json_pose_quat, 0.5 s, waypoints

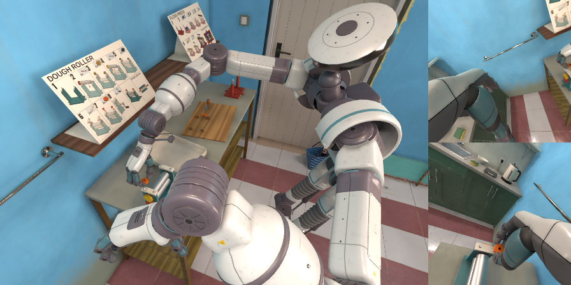R 814 152 1015, -1 1 -100, 59 81 0, 20, tips 21 36 153, 33 76 154, 8 77 154. L 656 566 1294, 0 0 -100, -100 0 0, 119, tips 21 14 152, 30 -130 154, 6 -130 154. Base. Camera 516 785 1796, 1 -75 -67, -100 -1 0
{"right": {"position": [0.814, 0.152, 1.015], "rotation": [0.007, -0.310, -0.951, -0.001], "gripper": 0.020, "thumb": [0.021, 0.036, 0.153], "index": [0.033, 0.076, 0.154], "middle": [0.008, 0.077, 0.154]}, "left": {"position": [0.656, 0.566, 1.294], "rotation": [0.000, 0.708, -0.707, -0.001], "gripper": 0.119, "thumb": [0.021, 0.014, 0.152], "index": [0.030, -0.130, 0.154], "middle": [0.006, -0.130, 0.154]}, "base": [0.000, 0.000, 0.000]}

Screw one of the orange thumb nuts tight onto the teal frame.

{"right": {"position": [0.819, 0.162, 1.001], "rotation": [0.003, -0.312, -0.950, -0.004], "gripper": 0.006, "thumb": [0.023, 0.046, 0.151], "index": [0.033, 0.072, 0.153], "middle": [0.009, 0.072, 0.153]}, "left": {"position": [0.657, 0.565, 1.295], "rotation": [0.000, 0.707, -0.707, 0.000]}}
